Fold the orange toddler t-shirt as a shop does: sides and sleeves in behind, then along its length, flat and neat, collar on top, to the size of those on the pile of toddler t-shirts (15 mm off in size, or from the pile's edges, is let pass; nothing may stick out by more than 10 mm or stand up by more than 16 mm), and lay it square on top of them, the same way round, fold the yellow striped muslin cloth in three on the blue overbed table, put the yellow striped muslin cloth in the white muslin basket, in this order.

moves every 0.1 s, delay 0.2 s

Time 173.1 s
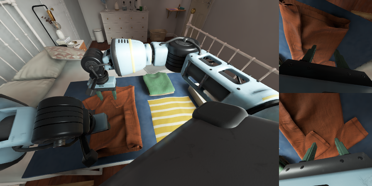C548 R460601327500600500400500491060e537541331 L463596286496596528402503478060e394533241 E469549

R499509500500498500500 L502507505499504501500
R499509500500498500500 L503507505499504501500e505499505
R499508500500498500500 L503506505500504501500
L501503503
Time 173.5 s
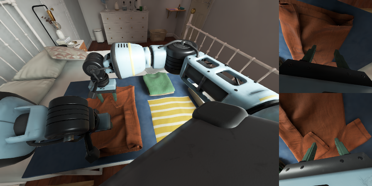C548 R459605327500600500401500488060e536543331 L464599288497596527401501485060e396534243 E469549

hold
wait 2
R500500500
hold
hold
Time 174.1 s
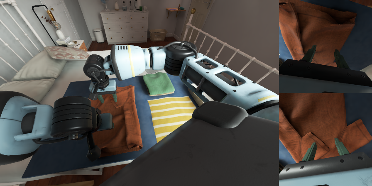C548 R459606327500600500401500487060e536543331 L464600289497596527401500487060e396534243 E469549

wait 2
R502498500500500500494 L503499497499500500494
R503496501 L506498494
R505494502500500500496 L508498492498500500494
R506494502 L509498491498500500494
R508494502 L511498490498501500500
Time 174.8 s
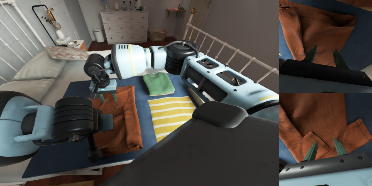C548 R460604327500600500401500487050e537543331 L466599287497597526401500487053e397534244 E469549

R509495502 L512499489497501500494
R511498501 L513500488496500500500
R513500502 L513500487496500500500
R514502502 L513502487496500500500
